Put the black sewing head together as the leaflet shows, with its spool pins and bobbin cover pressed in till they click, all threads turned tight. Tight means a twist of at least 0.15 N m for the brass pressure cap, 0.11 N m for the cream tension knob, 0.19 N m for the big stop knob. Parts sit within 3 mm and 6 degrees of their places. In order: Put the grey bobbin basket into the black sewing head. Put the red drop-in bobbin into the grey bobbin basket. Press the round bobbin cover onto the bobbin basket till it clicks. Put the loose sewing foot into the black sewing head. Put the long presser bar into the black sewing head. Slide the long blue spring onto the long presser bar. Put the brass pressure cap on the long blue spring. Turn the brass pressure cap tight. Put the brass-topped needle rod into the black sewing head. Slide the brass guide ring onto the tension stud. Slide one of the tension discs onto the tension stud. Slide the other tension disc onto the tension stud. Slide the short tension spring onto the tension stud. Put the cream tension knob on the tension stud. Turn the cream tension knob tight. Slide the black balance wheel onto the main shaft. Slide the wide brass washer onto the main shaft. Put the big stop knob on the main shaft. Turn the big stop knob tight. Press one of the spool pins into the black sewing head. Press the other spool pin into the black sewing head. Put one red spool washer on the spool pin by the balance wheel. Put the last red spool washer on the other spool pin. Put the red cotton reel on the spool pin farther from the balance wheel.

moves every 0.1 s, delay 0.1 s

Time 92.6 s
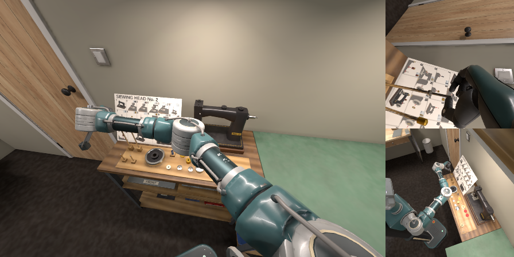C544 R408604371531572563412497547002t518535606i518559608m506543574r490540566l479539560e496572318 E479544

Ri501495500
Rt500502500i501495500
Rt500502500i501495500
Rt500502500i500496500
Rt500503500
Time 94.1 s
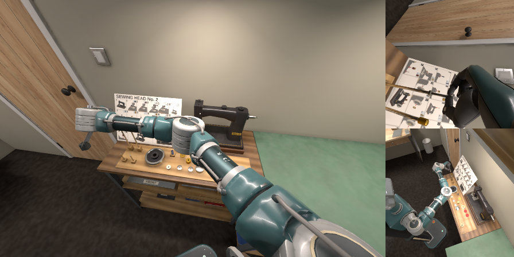C544 R408603371531572562412497547000t518537607i519553608m507544567r491540559l479540554e497570319 E479544

R501488499e500484503
R501485498m500501499r499501499l500501499e500482503
R504481499e503481504
R509477501500499500500e509487506
R515474504500498500500e515494508
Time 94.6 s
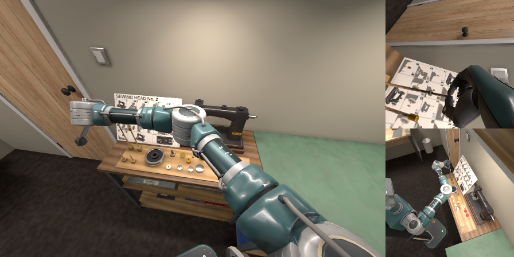C544 R409595371531571563411497546000t518537607i519553608m507545565r490542558l478541552e499561321 E479544

R521472506500497500500e523493511
R527470509500496500500e529490513
R533469511500494500500
R538469513500493500500
R543470515499492500500
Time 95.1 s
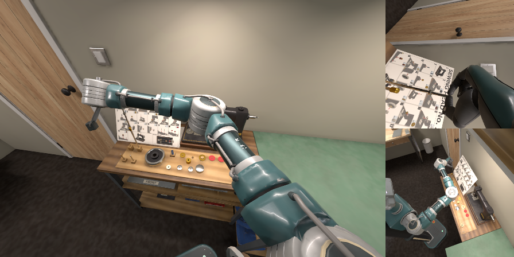C544 R423580377525572565408497538000t518537607i519553608m507545565r490542558l478541552e515557328 E479544

R546470517499491500500
R548469517500490500500
R548468516500490499500e550489503
R548467515500490499500e549488500
R548468515500489500500e545491498
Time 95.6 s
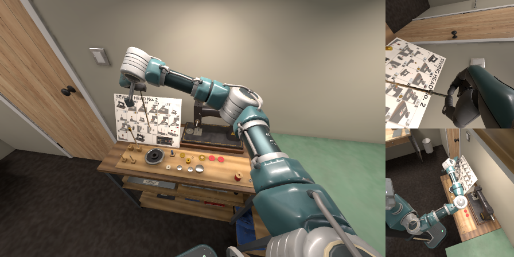C544 R447565386513572568402498522000t518537607i519553608m507545565r490542558l478541552e540552330 E479544

R549469514500488500500e542494496
R549468514500487500500e540493494
R550470512500485499500
R551470512500484499500
R551470511500484500500
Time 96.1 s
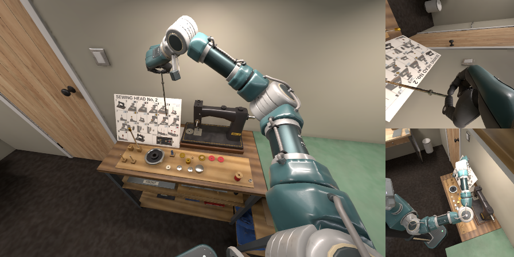C544 R472550393497572569400498497000t518537607i519553608m507545565r490542558l478541552e561549327 E479544

R550469511500484500500
R549467510500484499500
R545468509500484499500
R541472508500485499500
R535478508500487499500
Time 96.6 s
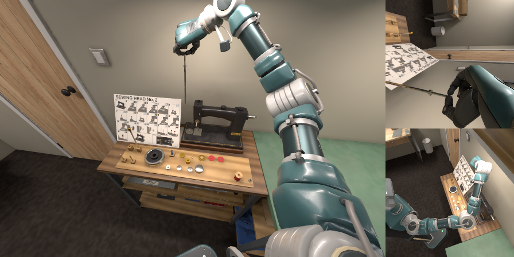C544 R495534399477573565405498470000t518537607i519553608m507545565r490542558l478541552e566545325 E479544

R529481507500490499500
R522485505500493499500
R516488503500495499500
R511494502500496499500
R506499501
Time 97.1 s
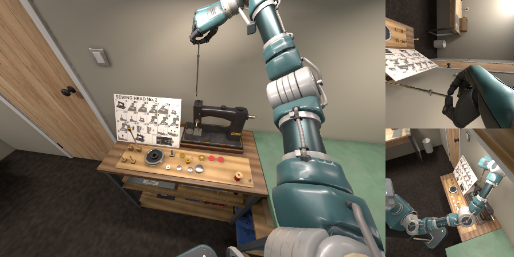C544 R506528402469573561410498457000t518537607i519553608m507545565r490542558l478541552e563538325 E479544

R503502499
hold
hold
R499499498
hold
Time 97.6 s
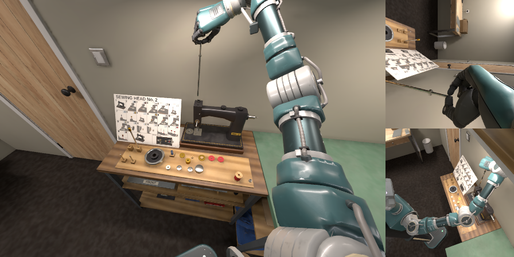C544 R507528402469573561410498457000t518537607i519553608m507545565r490542558l478541552e563539325 E479544

R499501499
R500505499
R502508500
R503510501
R502510501e504504499
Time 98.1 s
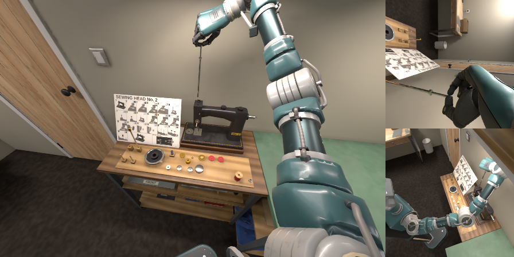C544 R508531403469573561410498457000t518537607i519553608m507545565r490542558l478541552e564541325 E479544

R501510500
R501508499
R500507499
R499506498
R499505498
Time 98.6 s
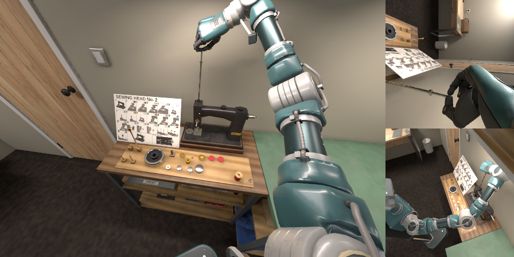C544 R509536404469573561410498457000t518537607i519553608m507545565r490542558l478541552e566543324 E479544

R499503498
Rt500505497r500501499
R499500497
hold
hold
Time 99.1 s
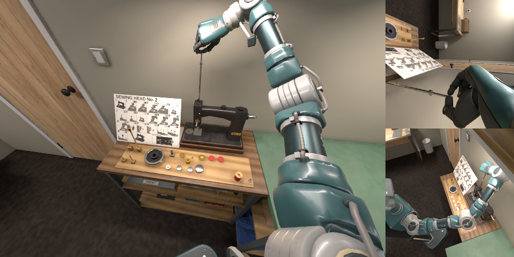C544 R509537404469573561410498457000t518537607i519553608m507545565r490543557l478541552e567544324 E479544

R495502495
R491506493
R489508491
R489508490
R488509490
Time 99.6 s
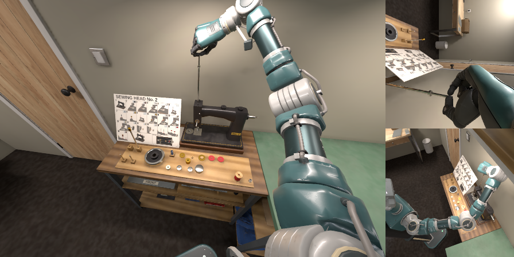C544 R505540401470573561410499457000t517537607i519553608m507545565r490543557l478541552e569547324 E479544

R489509491
R492509493500499500500
R496509496
R499509498
R501509499
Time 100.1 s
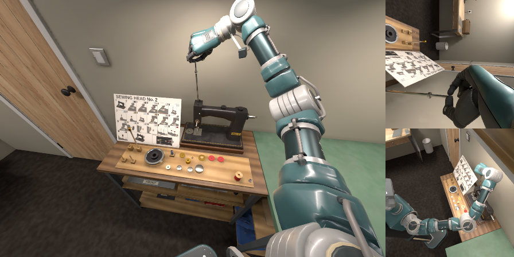C544 R502545399469573561410499456000t517537607i519553608m507545565r490543557l478541552e570551324 E479544

R504508500
R508508502
R510508503
R510509504
R507511502
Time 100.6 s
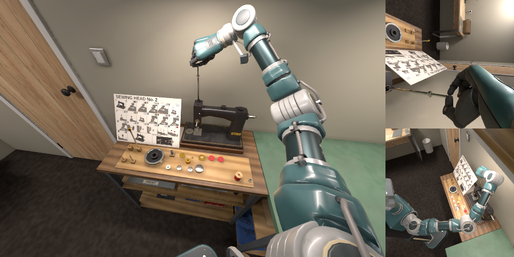C544 R506550401469573561410498456000t517537607i519553608m507545565r490543557l478541552e572553323 E479544

R504512500e506505498
R501508499e504503498
Re501501499
hold
hold
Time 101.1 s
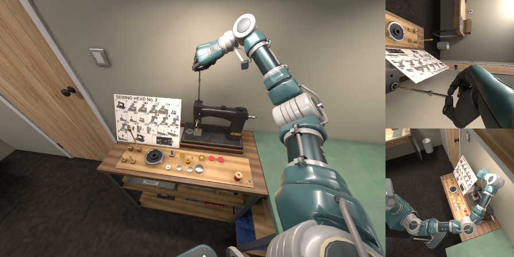C544 R507554402469573561410498456000t517537607i519553608m507545565r490543557l478541552e574555322 E479544

hold
hold
R499499497
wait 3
R499510498
R499522498
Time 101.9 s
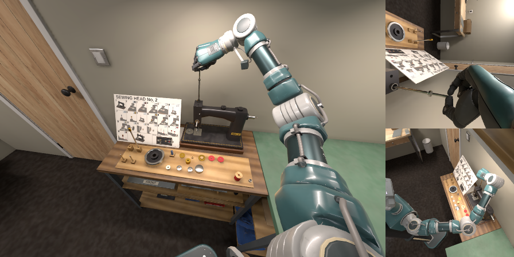C544 R507554402469573561410498456000t517537607i519553608m507545565r490543557l478541552e574556322 E479544

R500536499
R500544499
R499549499e511523491
R499548499e509521492
R500541498e506518494
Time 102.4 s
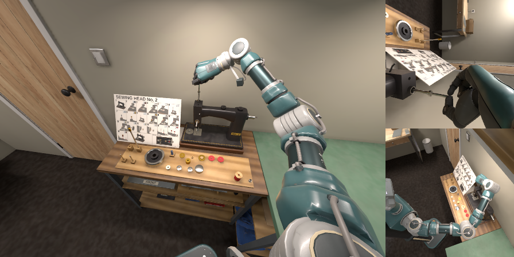C544 R507575402469573561410498456000t517537607i519553608m507545565r490543557l478541552e579566318 E479544

R499532498500500500500e504513495
R499522498
R499515498
R499510498
R500508499t500504498i501497498
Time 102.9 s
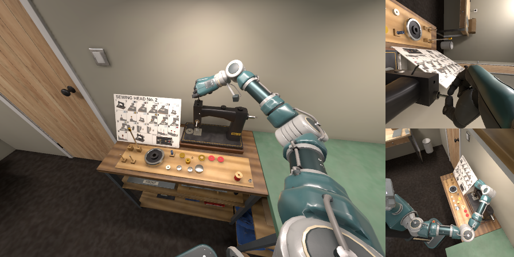C544 R507588401469573561410498456000t517537607i519553608m507545565r490543557l478541552e581571317 E479544

R500505499t500501499i500499499
R499503498t500499500i500501500
Rt500498500
Rt500497500i500503500
Rt500493501i499509500m500499504r500498503l500499502
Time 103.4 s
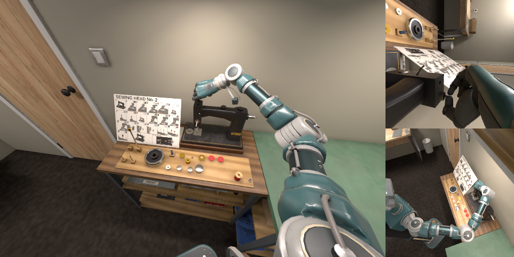C544 R507591402469573561410498456000t517535607i519554608m507545565r490543557l478541552e581572316 E479544

Rt500495500m500500506r500498504l501498503
Rt500498500i499506500m500500506r500499504l500499505
Rm500500505
Rr500500502l500500503
R499497498r500500502
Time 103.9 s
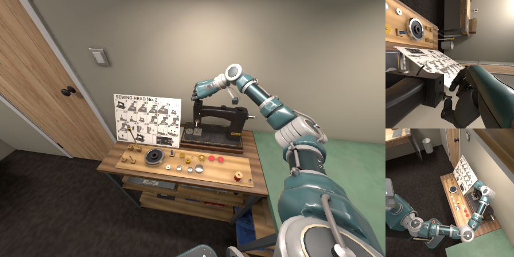C544 R507591402469573561410498456007t517531607i518563608m507544572r490541562l478539557e581572316 E479544

R499489498m500500501r500500502l501500502
R499480499r500500502
R500475499r500500502
R500475498
R500484498r500499501
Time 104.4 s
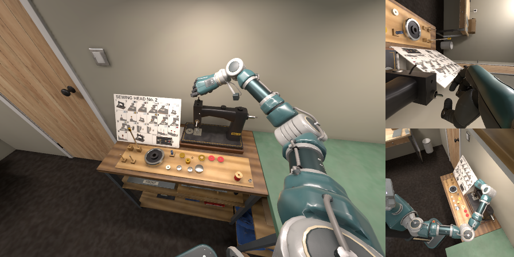C544 R507583402469573561410498456008t517531607i518563608m507544574r490541565l479539559e580568318 E479544

hold
R499499499
hold
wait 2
Rt500500501i500501502m499500501
Rt501493509i499510511m499501511
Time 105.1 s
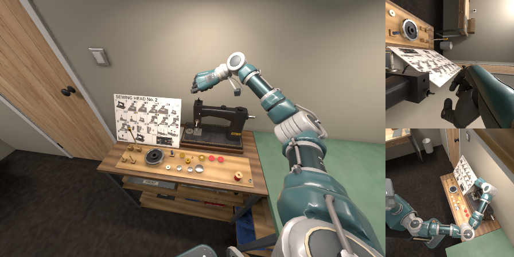C544 R507581402469573561410498456008t517531607i518563608m507544574r490540566l479539559e580568318 E479544

Rt501478517i500524517m498513534
Rt499465515i503535513m498543547
Rt498467506i506530504m501557536
Rt497480499i506516498m502546515
Rt498491498m502524502
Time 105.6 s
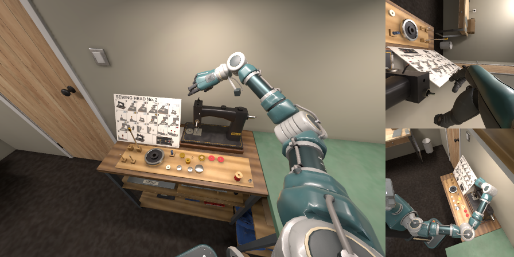C544 R507581402469573561410498456089t516494624i521603625m505592625r490540566l479539559e580568318 E479544

Rt499496499
hold
R500499497500501501500t500509502i500498500m500495500
R500498495498504503500t500515502i500493500m500489500
R501497492496508506500t500515501i500493499m500489500
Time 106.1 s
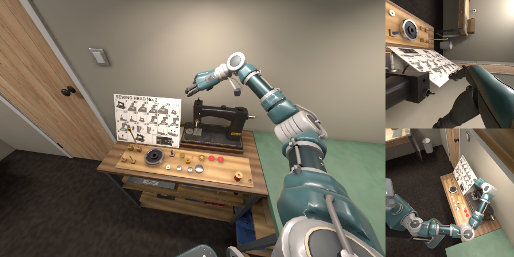C544 R507581401469573561410497457093t515493624i523598627m506603626r490540566l479539559e581568317 E479544

R501495488495512509500t500510500i501495499m500489500
R501495486493514511500t500508499i501493499m500489499
R501495486493515511500t500504500i500496500m500495500
R501495486492515511500t500503500i500497500m500495500
R501495486493515511500t500501500i500501500m500499500
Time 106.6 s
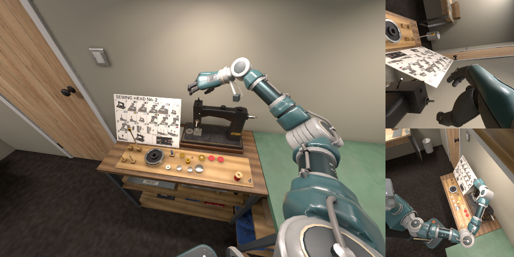C544 R508579396471575560404479480064t515508625i524588626m506587625r490540566l479539559e590570310 E479544

R501495486493515512500t500505500i500498500m500498500r500500499l500500499e520494484
R502495486492515512500t500501500i500497500m500499500r500501500l500499500e519493484
R502495486492515512500t500502500i500499500m500498500l500499500
R501495486492515511500t500498500i500498500m500499500r500500501l500500501
R501495486492515511500
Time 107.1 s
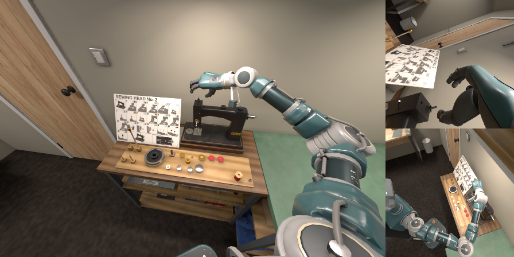C544 R509576390471577558409459510059t515511625i524586626m506584625r490541566l479538559e599566302 E479544

R501495486492515511500
R501496486492516511500
R501495486492516511500
R501495486492515512500
R501495486492515511500
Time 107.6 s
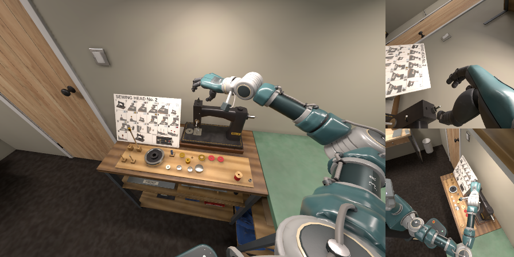C544 R511574384472579555426446540060t515510625i524585626m506584625r490540566l478539560e605564296 E479544

R501495486491515511500
R501495487491516511500
R502495487491516511500
R501495486492516511500
R501496486492515511500
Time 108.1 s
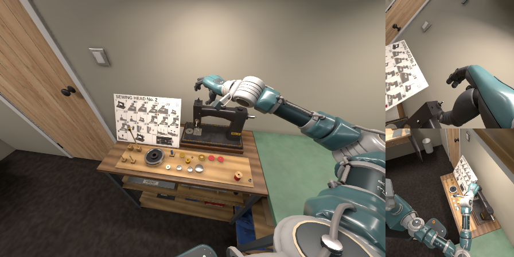C544 R512572378472581551452442565060t515510625i524585626m506584625r490540566l478539560e606564294 E479544

R501498487492515511500
R501500488491515511500
R500502489492516511500
R500504489493516511500
R500507490493516511500
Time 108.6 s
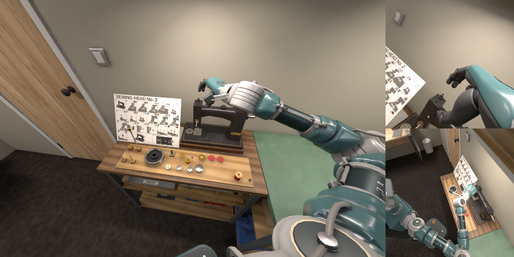C544 R513572372469582548484446582060t515510625i524585626m506584625r490540566l478539560e605566295 E479544

R500511491493516511500
R499514492494516511500
R498518493494516511500
R498522494494516511500
R497527495495517511500
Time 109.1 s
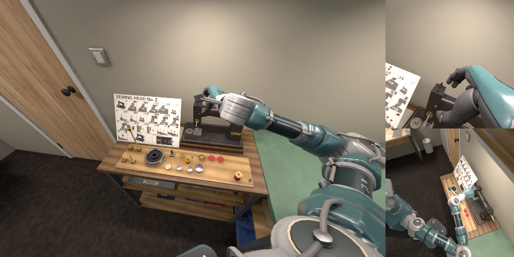C544 R513579368466581548519455587060t515510625i524585626m506584625r490540566l478539560e601573299 E479544

R497531497496517510500e488521507
R496536498497517510500e484523507
R495542500498517510500e483527505
R494548502498518510500e480532504
R494553504499518510500
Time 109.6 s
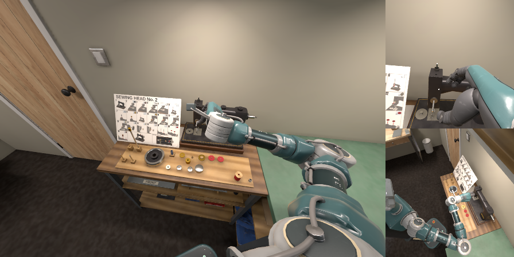C544 R511597368467577554552467579060t515510625i524585626m506584625r490540566l478539560e592586303 E479544

R493556506500517509500
R493557507501516508500
R493555509501515507500e476532496
R494551511501513506500e476526497
R495545515501511505500e477522498
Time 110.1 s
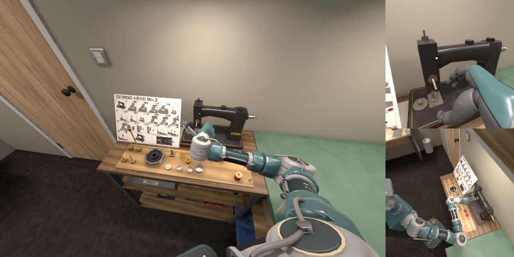C544 R509626372473572563576476560060t515510625i524585626m506584625r490540566l478539560e579604301 E479544

R497537520501509504500e480516500
R499527526501506503500
R501515531
R503509532
R503506530
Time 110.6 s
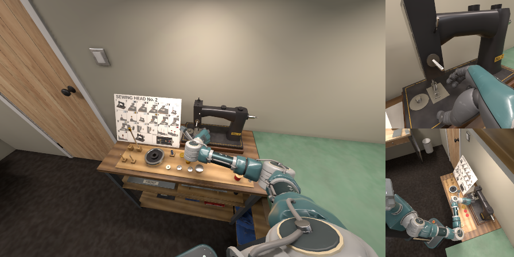C544 R508641385476570567584479551060t515510625i524585626m506584625r490540566l478539560e571609302 E479544

R503504523
R501501512
hold
hold
R500500503
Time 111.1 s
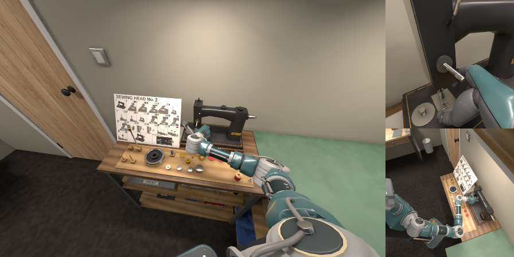C544 R509643393476570567583479551060t515510625i524585626m506584625r490540566l478539560e569608304 E479544

R502502508
R503502510e497496505
R504502509
R504501505
R504502501
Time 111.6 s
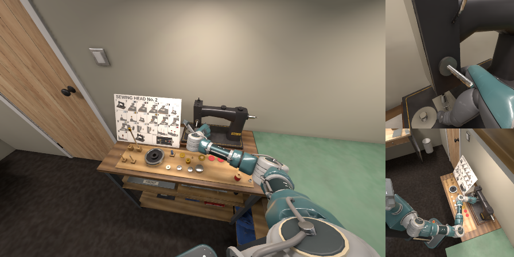C544 R511644398476570567583479551060t515510625i524585626m506584625r490540566l478539560e568607305 E479544

R504500499
R504500498
R502499498
hold
hold
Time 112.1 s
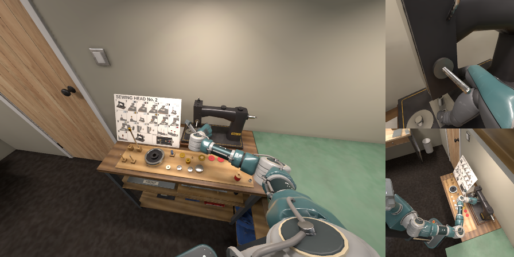C544 R513644398476570567583479551060t515510625i524585626m506584625r490540566l478539560e570607305 E479544

R497499499
R495499500
R495500500
R497501499
R500501499
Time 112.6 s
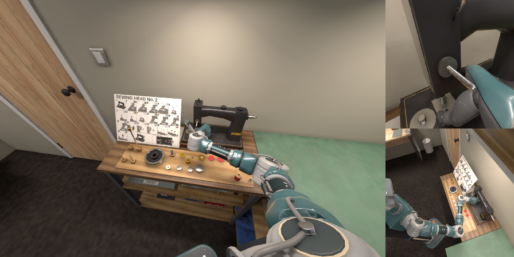C544 R511645398476570567583479551060t515510625i524585626m506584625r490540566l478539560e568608305 E479544

R502500498
R503500498
R503500498
R502500499t498500500
hold
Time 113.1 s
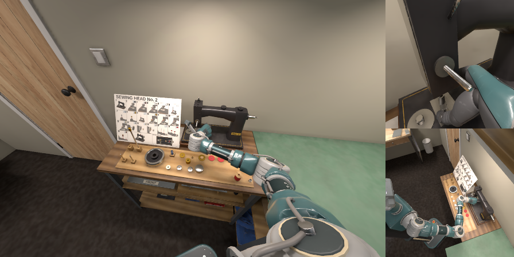C544 R512645398476570567583479551060t516509625i524585626m506584625r490540566l478539560e569608305 E479544

hold
R501500499
R502500499
R502500498t497500499
R502500498
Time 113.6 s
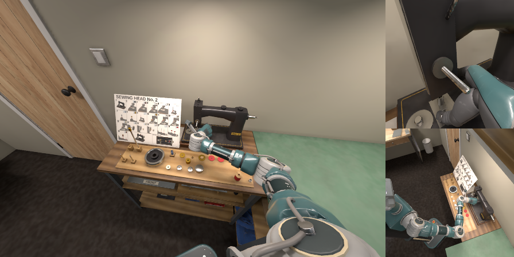C544 R513645398476570567583480551060t516509624i524585626m506584625r490540566l478539560e570607304 E479544

Rt496500499
hold
Rt496500500
hold
R499499499
R498496497t496499500
R497492492
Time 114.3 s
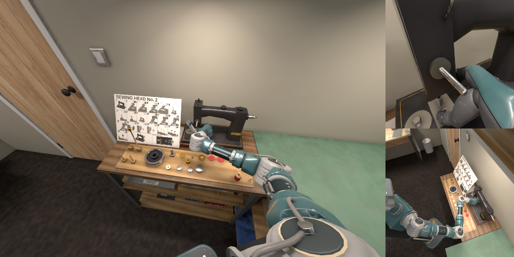C544 R513645398476570567584480551060t515510624i524585626m506584625r490540566l478539560e570607304 E479544

R494490477
R491489462500499499500t501504501i500498500m500497500e511500494
R487491455497496498500t503509501i500492500m500492500
R484493458493492496500t503512500i500489500m500488500
R482497469490488495500t502510500i500488500m500488500
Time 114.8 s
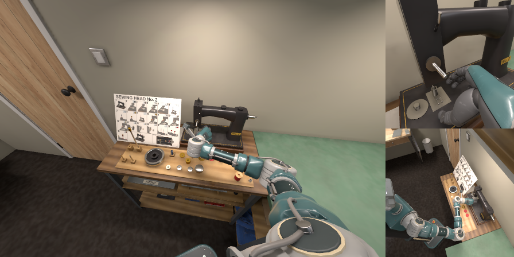C544 R509640383475572564581480555049t514515625i524580626m506579625r490540566l478539560e575607302 E479544

R481501480488486494500t501510500i500488500m500489500
R480502487487485493500t500508500i500494500m500495500
R478501489487486492500t500504500i500495500m500496500
R476499489488486492500t500501499e491491513
R474498488488487491500t500505499i500495499m500496499r500500498l501500498
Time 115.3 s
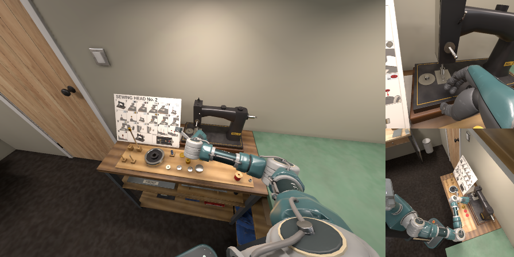C544 R499641373472587540563485576024t515527625i524566626m506566626r490540566l478539560e573604305 E479544

R471497488487487490500t500501500i500500499m501500500r500500499l501500500
R468496487487488489500i500501500m500501500
R465494487488489488500r500500501
R463494486488490487500
R461495486488491486500e454492518
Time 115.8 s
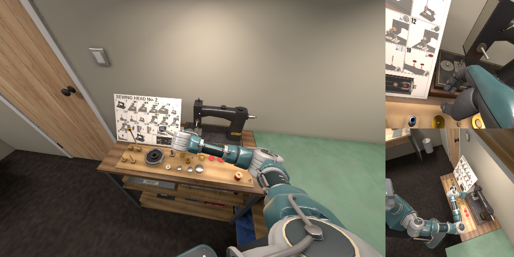C544 R484640366483598515544494590022t515528624i524565625m506565625r490540566l479539560e558602313 E479544

R461499487489492486500e453491516
R470509490492494490500
R482518493495496494500
R493515496498498497500
hold
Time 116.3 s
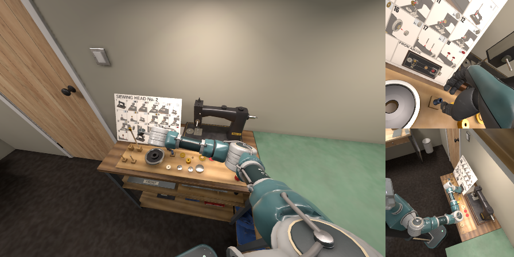C544 R471644361500600499533501594023t515528624i524565626m506566625r490540566l479539560e543601317 E479544

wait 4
R499500499
hold
hold
hold
R501505499t500503500i500498500m500499500
R502510499t500508498i499496499m500497499r500500498l500500498
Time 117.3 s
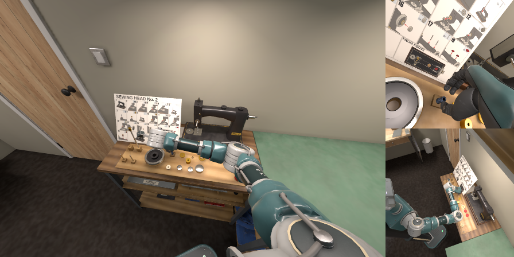C544 R470645361501600499533501594022t515528624i524565626m506566625r490540566l479539560e542602317 E479544

R502511499t500502500i500498500m500499500r499500500l500500499
R500509499t500501500i500498500m500498500r500500501
R499506499t500501501i500496500m500496500r500500501l500500501
R499504499t500503500i500495500m500495500
Rt500504500i500495500m500495500
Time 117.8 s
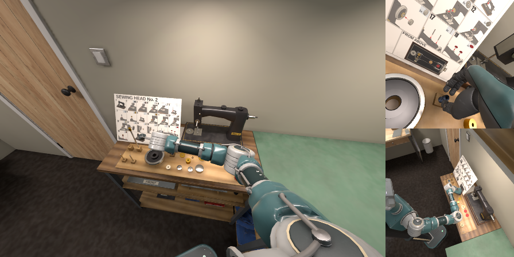C544 R471650361501600499533501594013t515533624i523560625m506561625r490540566l479539559e543603316 E479544

Rt500504500i500495500m500496500
Rt500504500i500495500m500495500
Rt500499500i500495500m500501500
Rt500503499i500499499m500499499
Rt500508498i499499499m500497498r500500499l500500499
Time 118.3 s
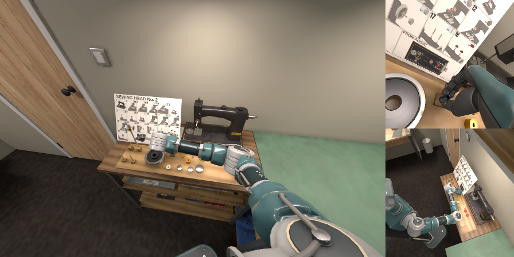C544 R471650361501600499533501594007t515534625i524554626m506558626r490540566l479539560e543603316 E479544

Rt501509497i499498498m500496498r500500497l501500497
Rt500506498i499497499
Rr500500497l501500497
Rr500500497
Rm500496499r500500497l500501498
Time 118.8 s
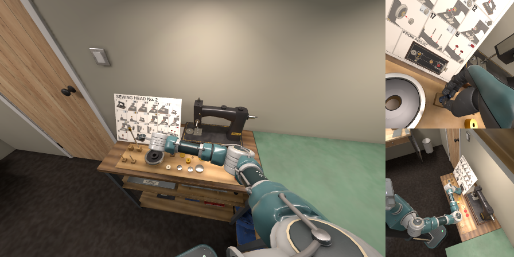C544 R471650361501600499533501594005t515536624i523554625m506558625r490540563l479539556e543603316 E479544

R500496498
R500491499
R500483500r500501499l500501499
R501475502
R504465507501498500500e505484510
